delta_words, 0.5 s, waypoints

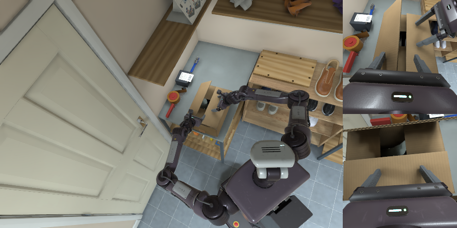R 12 1379 715, -56 79 27, 44 0 90, 110. L -121 1335 622, 33 64 69, 90 1 -44, 81. Base. Camera 2394, -21 88 43, 97 23 0

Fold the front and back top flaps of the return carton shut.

R right 1 down 3 tipaway 0 L right 15 down 34 near 7 tipaway 0 close 1 B500500500
